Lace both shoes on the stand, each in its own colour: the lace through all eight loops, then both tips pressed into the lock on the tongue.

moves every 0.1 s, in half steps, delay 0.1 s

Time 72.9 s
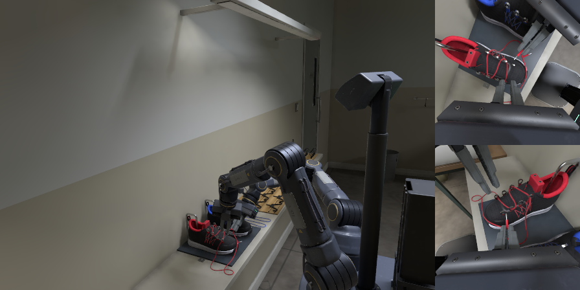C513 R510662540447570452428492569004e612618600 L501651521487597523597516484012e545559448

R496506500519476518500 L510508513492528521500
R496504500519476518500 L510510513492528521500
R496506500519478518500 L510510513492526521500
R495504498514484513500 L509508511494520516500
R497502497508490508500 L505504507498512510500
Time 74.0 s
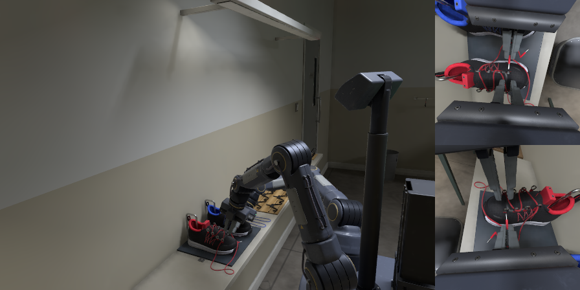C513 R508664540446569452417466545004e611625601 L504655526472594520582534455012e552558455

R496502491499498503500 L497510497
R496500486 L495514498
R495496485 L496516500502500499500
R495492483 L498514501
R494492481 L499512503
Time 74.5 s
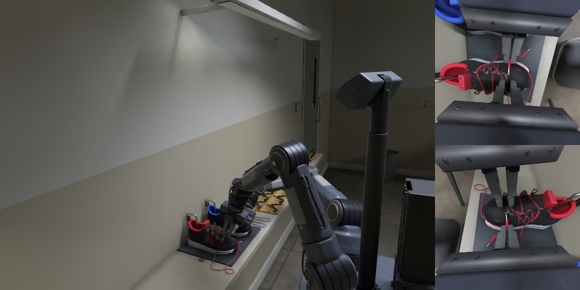C513 R507664538445568451417465544004e609625601 L503658526472594520583534455012e550559456

R496492480 L502508504
R497494484 L501504502
R498496490
hold
hold
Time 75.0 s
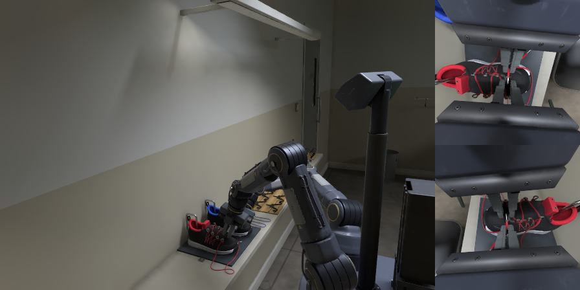C513 R506663534445568451417465544004e606623600 L503660527472594520583534455012e550560458

L502498499500500500488
hold
hold
hold
hold
hold
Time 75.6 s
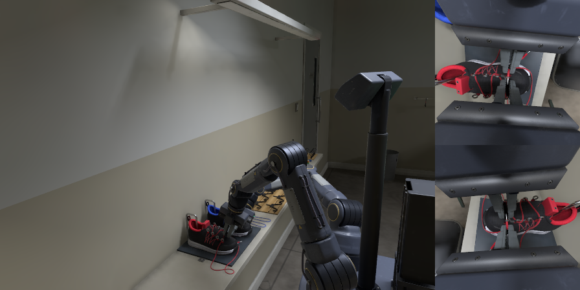C513 R506663534445568451417465544004e606623600 L503660527472594520583534455003e550560458

hold
hold
R501498497500500500510
R501498497500500500508
hold
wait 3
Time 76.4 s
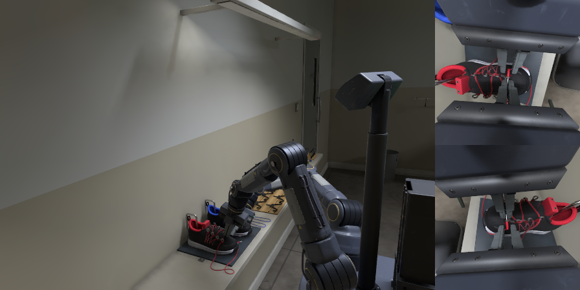C513 R506663534445568451417466544012e606623600 L503660527472594520583534455002e550560458

R504496500 L499498492
R507490501 L495494485
R511482504 L494492476
R513476505 L492490471
R514472503507504497500e507470495 L492490475507502497500
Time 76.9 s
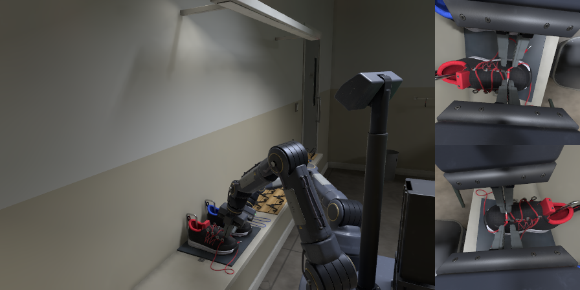C513 R507660535445568451417466544012e608622600 L502659524472594520583534455002e550559456

R508472494519508489500e487436484 L495490485518508490500
R502474484526510484500e468412470 L499490492525512487500
R496474480528512484500e458406459 L498490494529512485500
R493476479529512485500e452418453 L496492495528510484500
R488478477530512485500e445428448 L494492496528512484500
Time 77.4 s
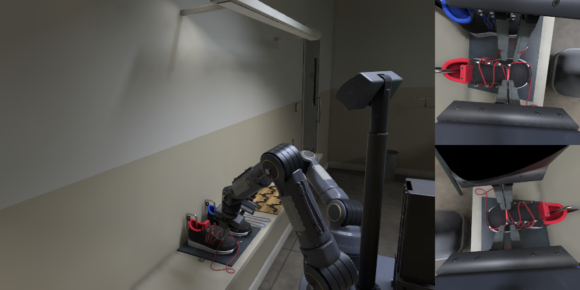C513 R508654533450582470417466545012e604605594 L500657521484590540583534455002e542558443

R486482478529512485500e439442444 L492490497530512485500
R482486479529512485500e437454445 L490492498529512485500
R479490481529512485500e429464441 L487492499529512485500
R477494482529512485500e428476440 L484494498529512485500
R479496487525510487500 L486494497525510487500
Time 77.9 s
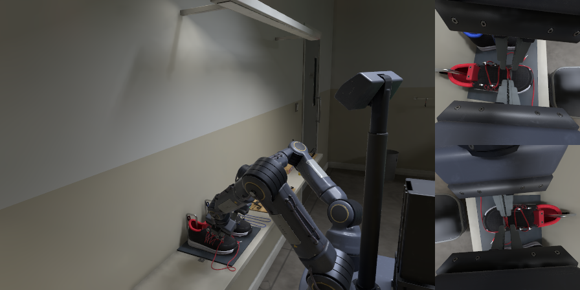C513 R503650528461592499417466545012e587589580 L497655521502578563583534455002e529564428

R485498491519508489500 L490494498520508491500
R493502499511504495500 L496494500513504494500
R497508503
R501508506
R502506504500500500500
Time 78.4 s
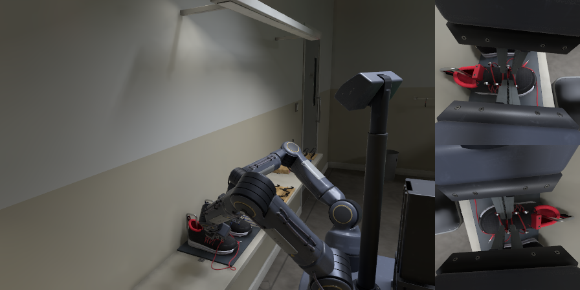C513 R499651527468594512417466545012e577587571 L495654521510569572583534456002e520571420

R503504501 L502500499
hold
hold
R501498502500500500488
hold
R502498499
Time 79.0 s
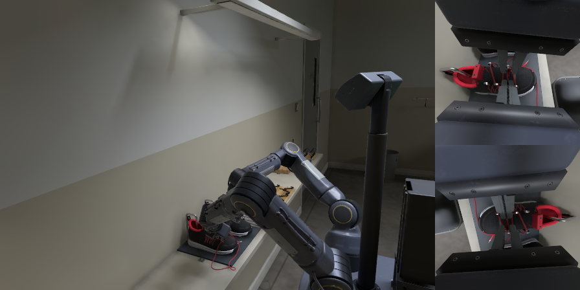C513 R499652527468594512417466544012e577588571 L495654521510569572583534456002e520571420

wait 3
L502498499500500500510
hold
hold
L503500501
hold
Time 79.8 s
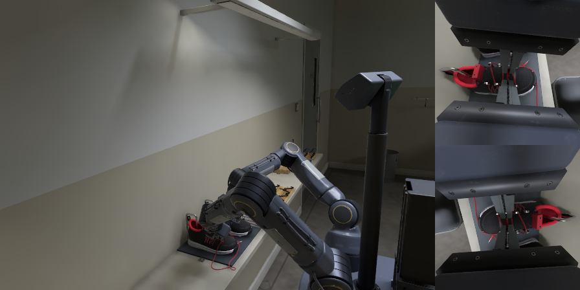C513 R499652527468594512417466544004e577588571 L495654521510569572583534456007e521571420

hold
L501498497
R503500501 L497500493
L494502485
R501504502 L489504481
R502508504 L489506479
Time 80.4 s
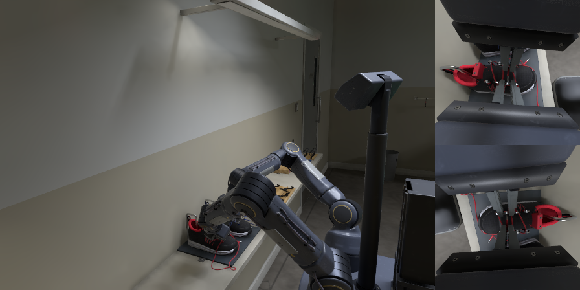C513 R499652527468594512417466545004e577588571 L494654519510569572583534456012e520571419

R501512508 L488508481
R500514511 L488510483
R501514508 L490508487
R502508504 L495506493
R503502501
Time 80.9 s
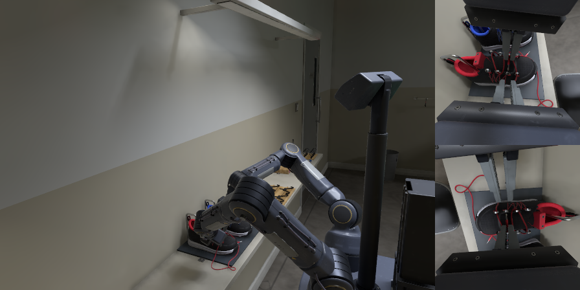C513 R499655529468594512417466545004e577589572 L490657515510569572583534456012e519573417

R503500501
L502498499
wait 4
R503498501 L503498501
hold
hold
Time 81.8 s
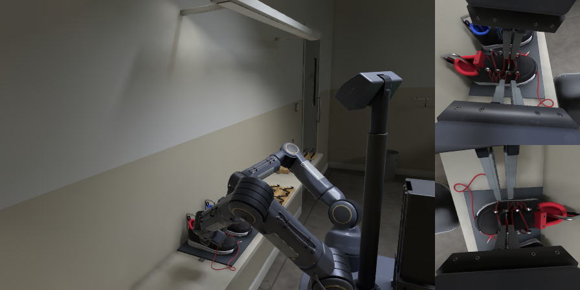C513 R499656530468594512417466545004e577589573 L490657515510569572583534456012e519573417

hold
R500502500 L502504504
R497506499 L503510507
R495508493 L503512512
R493506488 L504512514
R491504484 L506510513
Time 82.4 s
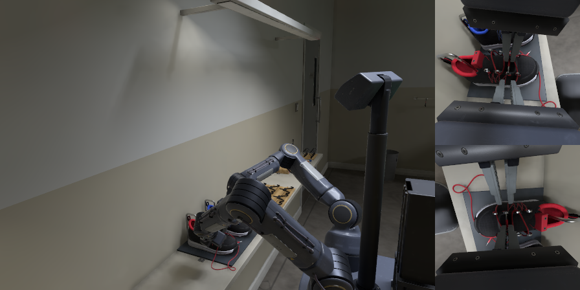C513 R498657529468594512417466545004e576590572 L490659517510569572583534456012e517574418

R491504484 L505506511
R493504488 L506502508
R495504489e486512497 L505500507
R499502492
hold
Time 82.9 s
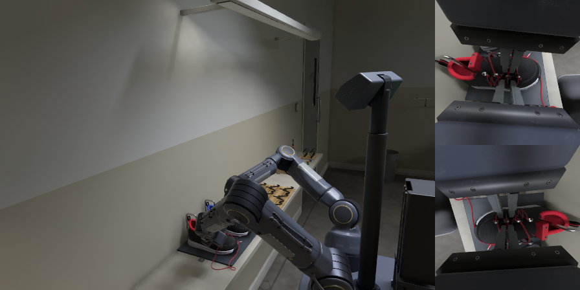C513 R496659525468594512417466544004e572591570 L491661519510569572583534456012e516575420

hold
L502500499498502501488
hold
L503498501500500500500
hold
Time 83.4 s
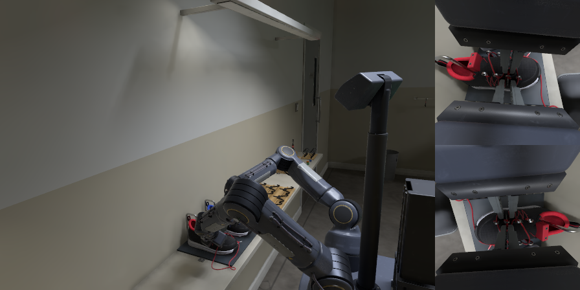C513 R496659525468594512417466544004e572592570 L491661519510570571582534455012e516575421

L502498499
hold
hold
hold
R503500501500500500510
R503500501500500500508
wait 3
R500500500
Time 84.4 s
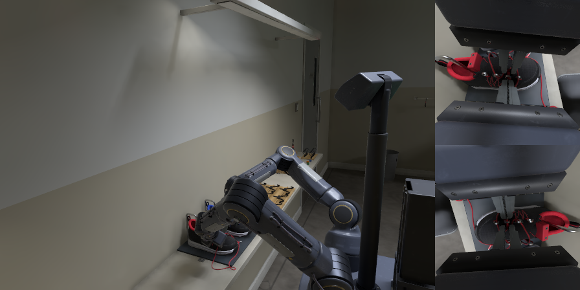C513 R496659525468594512417466545014e572592570 L491661519510569571583534455002e516575421

R501496497 L500500496
R503490497 L495504489
R506480493 L490506482
R509472490 L487508480
R509472492496500502500 L489504481493498505500
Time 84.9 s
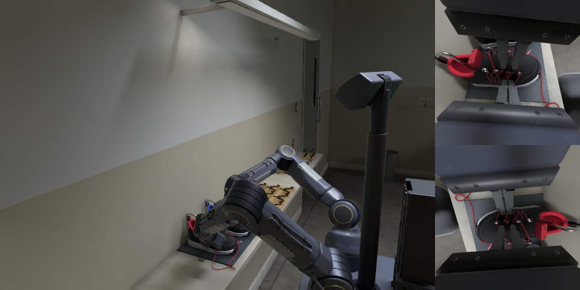C513 R496657525468594512417466545012e572591570 L490662517510569571583534455002e515576419

R507478497492496506500 L494498485481496512500
R509486505488494507500 L499490492472494516500
R509490511486494508500 L499486494471494519500
R508490514485494506500 L499484492471494519500
R509490516487494506500 L497482488470494517500
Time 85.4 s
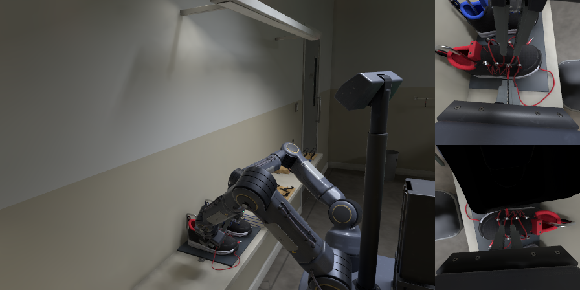C513 R498652525463593504418465545012e578589574 L488661514499581559580535452002e523568426

R510490518486496508500 L497480488470494517500
R511490521486496508500e537516536 L498476490471494519500
R512492523486494508500 L500474489471494519500
R511494526488494507500 L500472489471494519500
R514494531484492509500 L496468486476494515500
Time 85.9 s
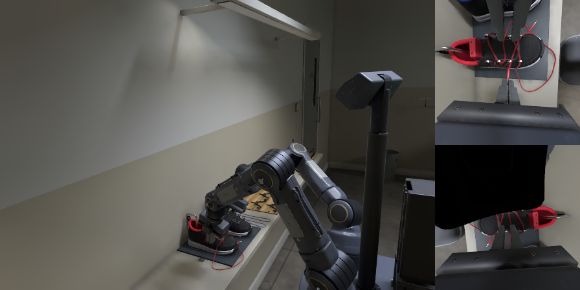C513 R500649530457590490418466545012e588592582 L487656511482592535577535447002e536560436

R516492541479492511500 L493466479484496509500
R517496549475490513500 L496464480493496505500
R515500550473488514500e559576551 L506464493498496501500
R512506543473488514500e548588547 L520470522500494500500e516496513
R506510534473490514500 L535480557502492499500e517498539
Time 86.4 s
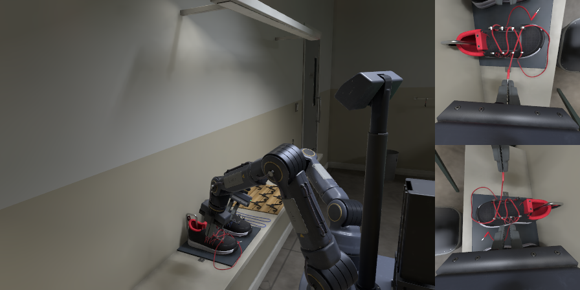C513 R504648542450580469417466545012e604604594 L486647507473594522577534446002e543558437

R503510523479492511500 L545492579502492499500
R502508510486494508500 L545502585500494500500
R500502500 L539512585502494499500
L535524585502492499500
R500498496500500500500 L526530570502494499500
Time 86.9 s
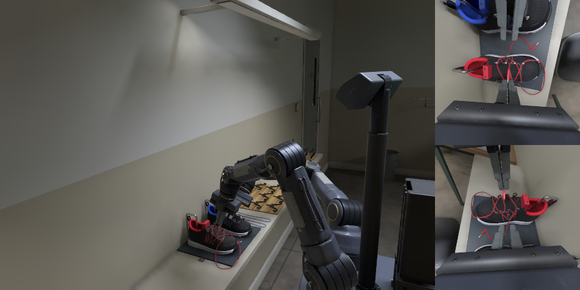C513 R505651547445569453418466545012e610620600 L496646527472594520580534451002e546559451

L515526544503496501500
L506516519
R501498497 L502506506502498499500
L500500500
hold
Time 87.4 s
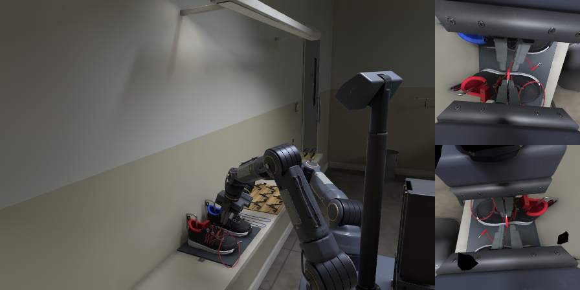C513 R505651547445569453417466545012e610620600 L500651539472594520582535455002e547563462

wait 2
L500498496
R500500496 L499498494
hold
R500498496
hold
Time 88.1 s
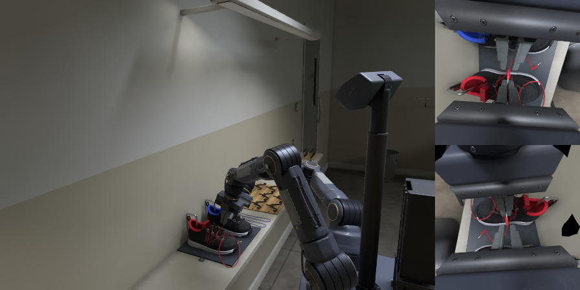C513 R505651547445569453417466545012e610620600 L500651538472594520583534455002e547563462

hold
R493506490498500501500
R487514484498498501500
R487512486498498501500
R494506492
R500502496
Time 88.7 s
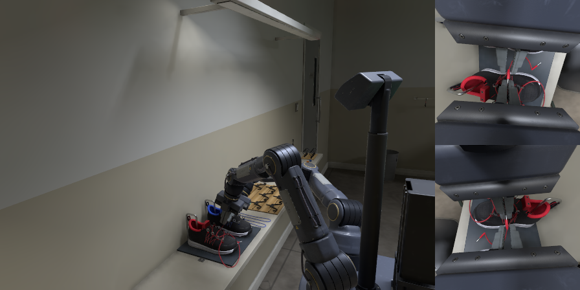C513 R502653545446568451417466545012e608621600 L500651538472594520583534455002e547563462

hold
R501500497
R501500497500500500488
hold
R501498497
hold
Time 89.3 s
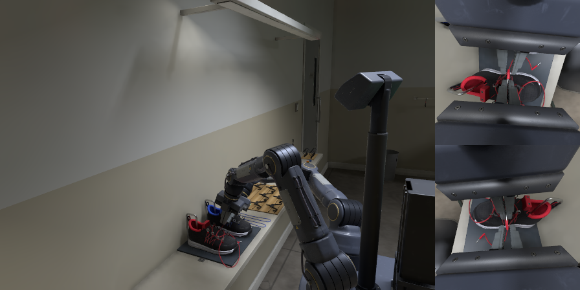C513 R502654545446568451417466545012e608622600 L500651538472594520583534455002e547563462

hold
hold
L501498497500500500510
hold
hold
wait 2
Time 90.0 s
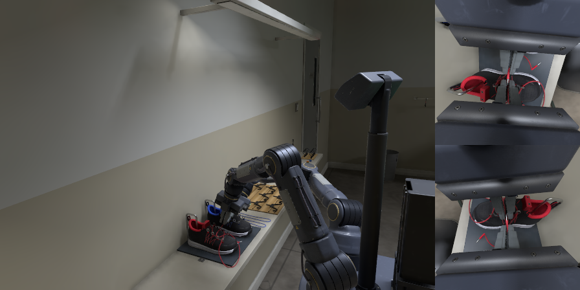C513 R502654545446568451417466545004e608622600 L500651538472594520583534455012e547563462

hold
L500498496
R499500498 L497496488
R497502499 L494492481
R495508498 L490490476
R492514497502500499500 L487492475
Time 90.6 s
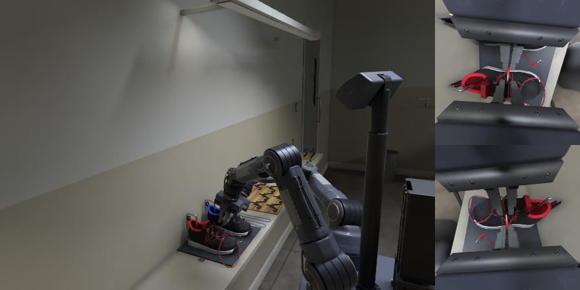C513 R502654545446568451417466545004e607622600 L499650536472594520583534455012e546562460

R488518498 L485496476
R484520498503502501500 L484500479
R488516498 L487502486
R495510498502502499500 L493502490
hold
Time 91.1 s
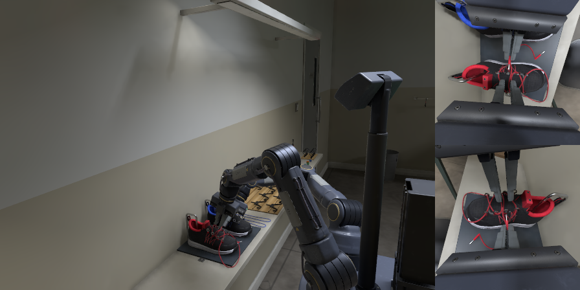C513 R499659545445569452418465545004e604623600 L495650531472594520583534455012e545561457

R499500498 L500498496
hold
hold
R499500494498498501500 L499504498
R498500490 L497510499
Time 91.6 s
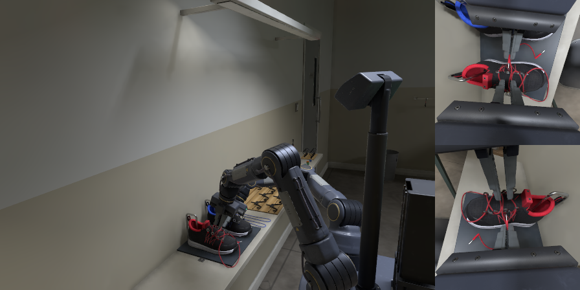C513 R498660545445569453418466545004e604623600 L494650531472594520583534455012e545561456

R496498486 L496516500
R495496483 L496516502
R494492481 L497514503
R494492481 L499510503
R497492482 L501508502
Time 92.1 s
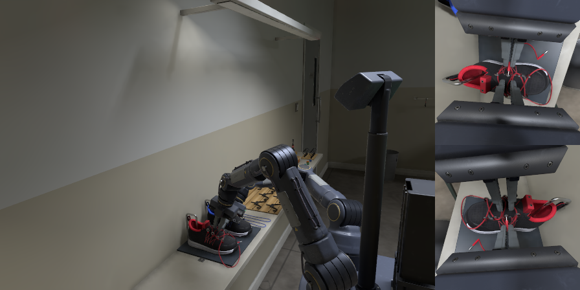C513 R497659542446569452417466545004e602623599 L493655532472594520583534455012e543563459

R497492484e490502498 L501504502
L501502502
hold
hold
L501500497500500500488
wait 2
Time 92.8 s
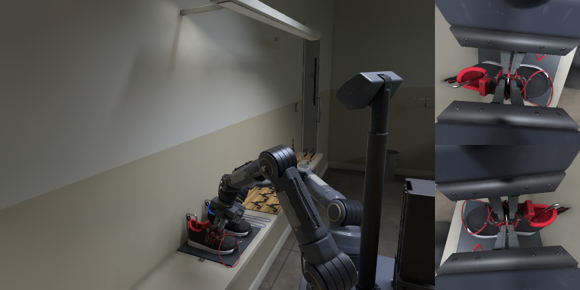C513 R496658539445569452417466545004e600622598 L493656533472594520583534455012e543563460

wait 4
R501498497500500500510
R501498497500500500508
hold
hold
hold
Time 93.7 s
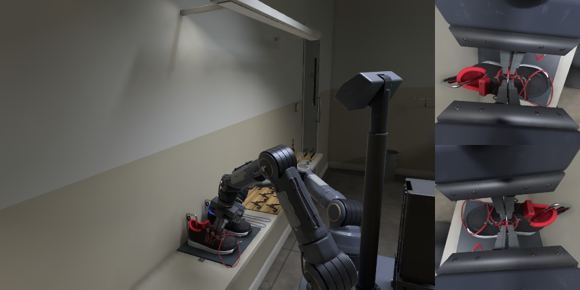C513 R496658539446569452417466545004e600622598 L493656533472594520583534455002e543563460

hold
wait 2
R502496499 L499496494
R506490499 L496494486
R511482504 L492492477
R516476506 L490490472
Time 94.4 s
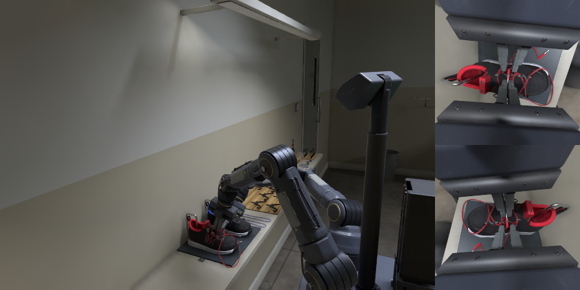C513 R497657540445569452417466545012e600622598 L493655531472594520583534455002e543563459

R514474503507502497500 L492488475507502497500
R508472492518506490500 L495488485518508490500
R502472484527510486500 L498490490527512486500
R496474480529512485500 L497490493529512485500
R493474479529512485500 L496490495529512485500
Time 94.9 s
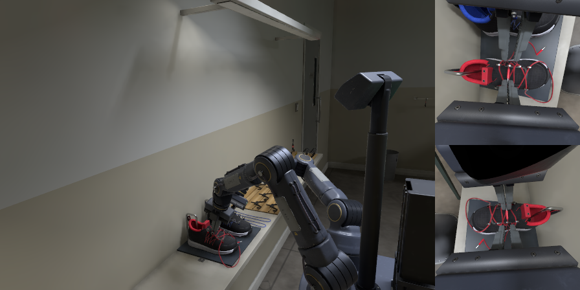C513 R499650539449578465417466544012e600609595 L491653527481592534582534455002e538561448

R489476481529512485500e450438450 L495490498528512484500
R487478480530512485500e444448446 L492490497528512484500
R483482481530512485500 L490490498529510485500
R481484482529512485500 L488490498529510485500
R480486485529512485500 L487490499529512485500
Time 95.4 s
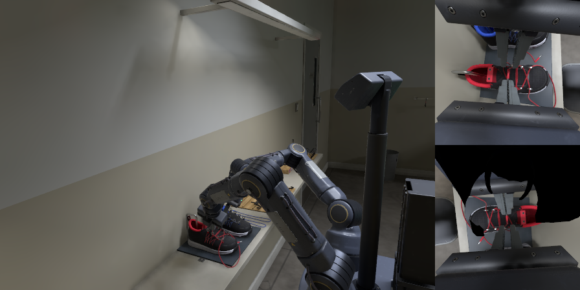C513 R495645534459591493417466544012e587592581 L488650526498581558583534455002e527565434

R482488488525510487500 L487490499527512486500
R488492492519508489500 L488492498519508489500
R494494496511506495500 L496494500511504495500
R500496500504502498500
hold
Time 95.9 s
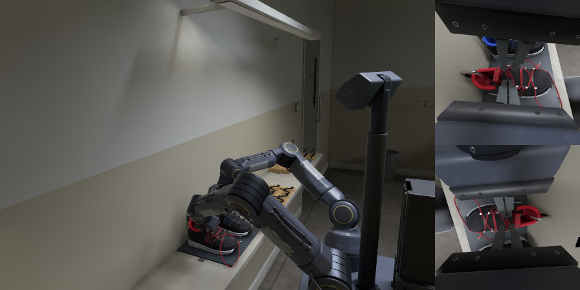C513 R491642532467594512418465545012e575587569 L485649526510569571582535455002e518573425

L502500499500500500500
hold
hold
hold
L503498501
R504500500 L503498503
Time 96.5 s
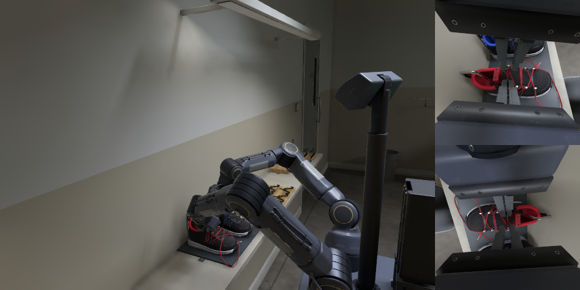C513 R491642532468594512417466545012e575587569 L485649526510569571582535455002e517573425

hold
hold
hold
R496508502
R493516503
R494516502
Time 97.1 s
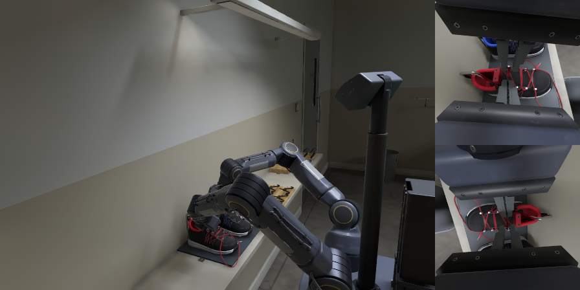C513 R491643532468594512417466545012e575588569 L485649527510569571582535455002e517573425

R498510501
R501502502
hold
R503498501500500500488
hold
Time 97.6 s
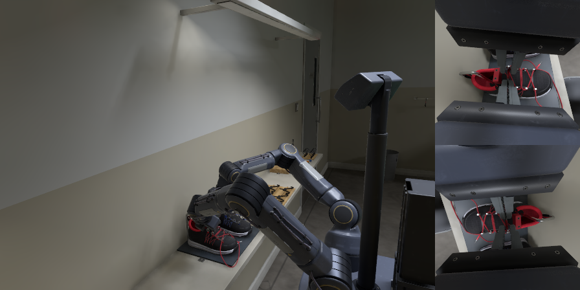C513 R490646533468594512417466545012e574589569 L485649527510569571582535455002e517573425

hold
hold
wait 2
L502500499500500500510
hold
hold
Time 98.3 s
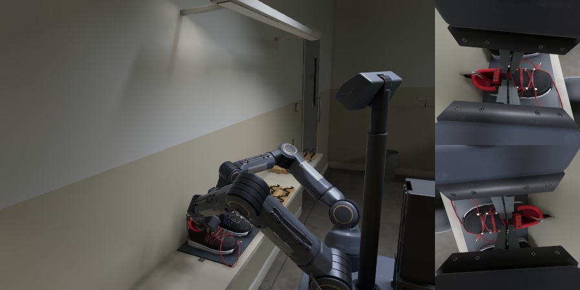C513 R490646533468594512417466545004e574589569 L485649527509569571583535455002e517573425

hold
hold
L499500492
R502500499 L494502485e499500498
R501504502 L489504481
R502508504 L487504480
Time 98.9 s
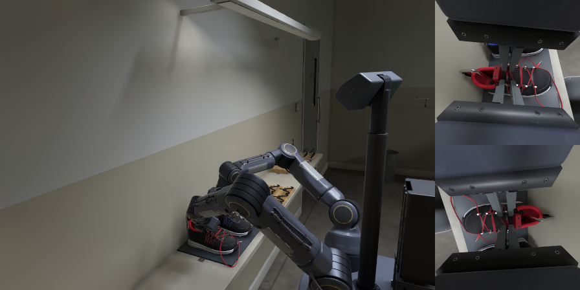C513 R490646533468594512417466545004e574589569 L485649525510569571583534455012e518573425

R501514508e497512508 L487508480
R500516509e495514509 L489510481
R501512506e496510506 L493508488
R502508504 L497504493
L498502496
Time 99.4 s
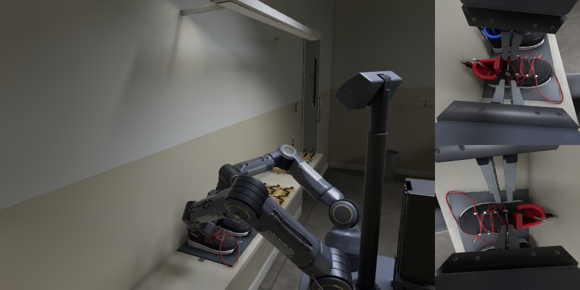C513 R489650535468594512417466545004e573591571 L481652520510569571583535455012e516574422

hold
hold
hold
R502502499 L503504503
R499506498 L503508507
R497506493 L505510511
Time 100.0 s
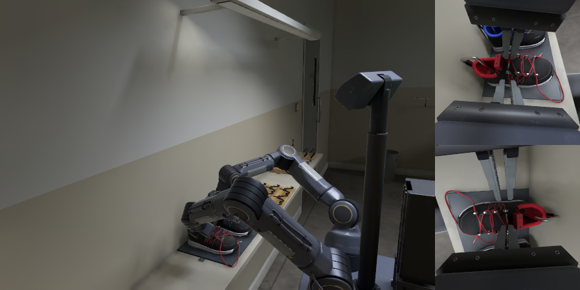C513 R489650535468594512417466545004e573591571 L481652520509569571583535455012e516575422

R495504489 L503510512
R492504486 L505508511
R491506484 L505506511
R492506486 L506504508
R494504487 L505502507
